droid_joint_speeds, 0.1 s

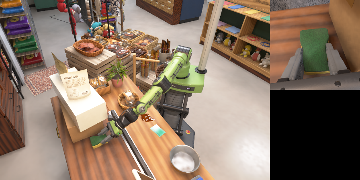R joints 10 95 -45 39 4 6 -126, 646 -356 890, 55 -65 -53, -72 -68 9, 45. Torso joints 299. Camera 1208 31 1815, -73 -23 -65, -30 95 0

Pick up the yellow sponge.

[-0.34, -0.45, -0.01, 0.81, -0.03, -0.23, 0.02, 0.54, 0.000]
